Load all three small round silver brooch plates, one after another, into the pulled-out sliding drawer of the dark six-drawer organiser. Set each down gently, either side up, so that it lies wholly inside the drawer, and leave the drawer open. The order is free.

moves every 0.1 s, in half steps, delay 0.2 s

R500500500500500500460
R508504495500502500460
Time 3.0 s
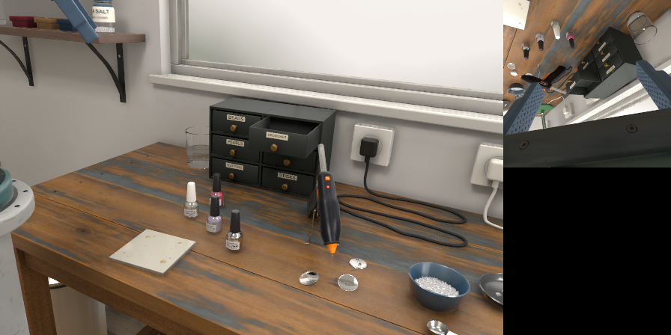C520 R433509429547584526465491593111

R521510488500504500460
R542518475502510504460
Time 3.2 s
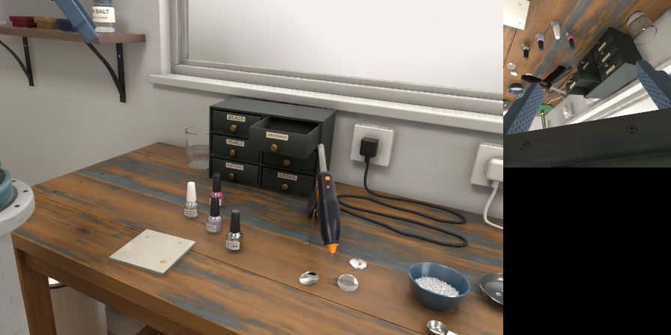C520 R433509429547584526465491593096

R559526464505522508466
R564530461505532510500
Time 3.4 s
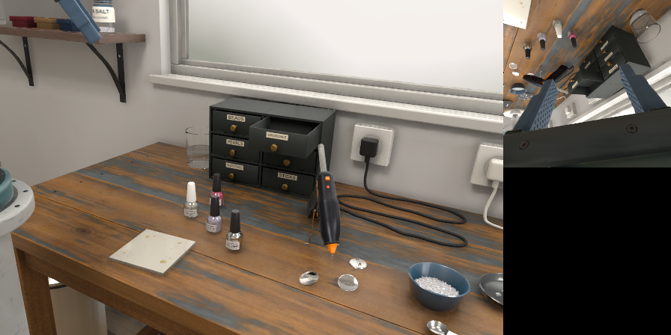C520 R437511427547585525468490594071

R562530463507536511500
R557526466507538513500
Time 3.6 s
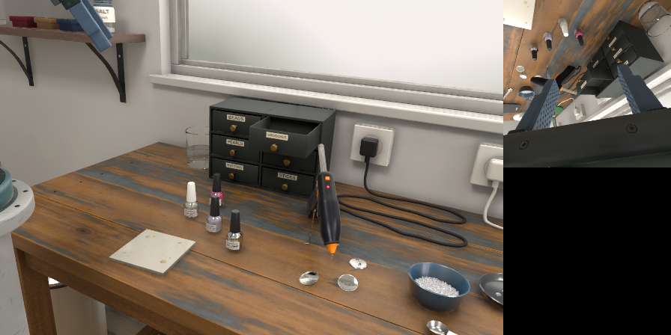C520 R442513424547585523475488596071

R553524466509540513500
R553522468509540511500
